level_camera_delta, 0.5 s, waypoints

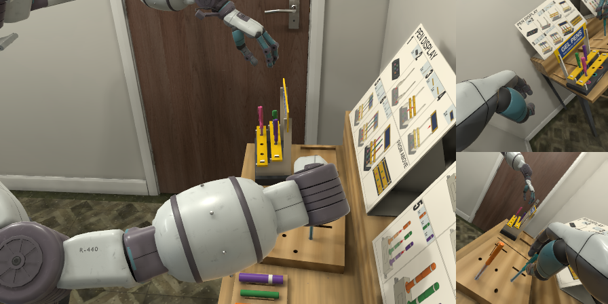R 136 625 729, 13 94 32, 13 -33 93, 20, tips 20 42 153, 30 82 154, 6 82 154. L 46 574 1377, 12 99 -5, -92 13 38, 32, tips 23 -65 146, 30 -117 155, 6 -118 155. Base. Camera 769, -3 56 83, 100 6 0

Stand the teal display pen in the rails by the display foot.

R500500500500500500481t503516495i500495500m499495500 L500500500500500500501t500501501i500500500m500500500 B500500500
